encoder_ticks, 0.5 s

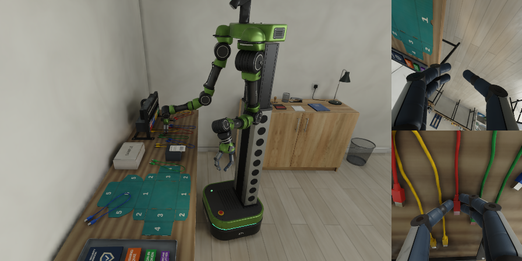R joints 15 12 65 -40 -72 -84, 514 -404 799, 8 2 -100, 14 99 3, 10, tips 0 -14 146, 12 12 147, -12 13 147. L joints 33 -23 128 -28 -111 -35, 281 428 970, 33 34 -88, -94 6 -33, 22, tips 0 20 146, 12 -19 147, -12 -19 147. Torso joints 755. Base. Camera 637 1328 1706, -20 -86 -46, -97 23 -1
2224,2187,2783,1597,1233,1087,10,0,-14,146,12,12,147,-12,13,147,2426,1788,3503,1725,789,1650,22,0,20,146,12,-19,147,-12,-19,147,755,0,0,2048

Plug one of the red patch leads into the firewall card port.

2224,2187,2780,1597,1234,1088,0,0,-2,140,12,5,143,-12,2,143,2426,1788,3503,1725,789,1650,22,0,20,146,12,-19,147,-12,-19,147,755,0,0,2048
